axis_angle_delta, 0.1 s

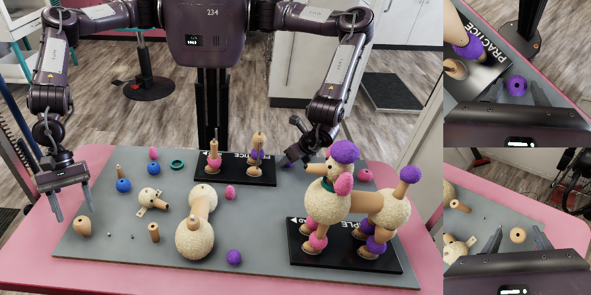R 726 -257 111, 46 26 -85, 50 -87 0, 62. L 397 317 40, -39 -32 -86, -64 77 0, 56. Base. Camera 1154 152 703, -77 -7 -63, -9 100 0

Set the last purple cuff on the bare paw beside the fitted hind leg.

right position: 0.0 0.0 0.0; rotation: 0.98 -0.03 0.20 0.1
left position: 0.0 0.0 -0.7; rotation: -0.04 -0.96 0.27 0.2
base: 0.0 0.0 0.0
